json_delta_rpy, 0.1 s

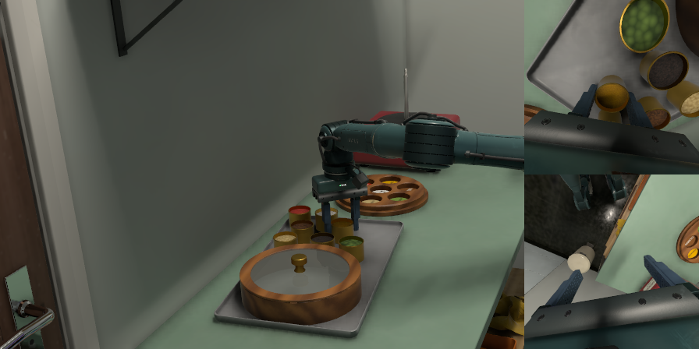R 415 31 290, 0 0 -100, 0 100 0, 110. L 323 606 35, 0 0 -100, -1 100 0, 51. Base. Camera -1095 1052 705, 92 -18 -34, -22 -97 -8

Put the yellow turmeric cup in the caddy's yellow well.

{"left": {"position": {"x": 0.0, "y": 0.0, "z": 6.9}, "grip": 0.38}}
